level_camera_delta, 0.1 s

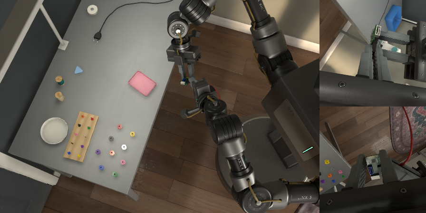R 76 1192 526, 19 83 -53, 87 -39 -30, 24. L 92 1175 495, -29 57 77, -20 -82 53, 5. Camera 1472, -2 95 32, 100 2 0

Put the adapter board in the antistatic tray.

R502499499499499500476 L504498498500499500496
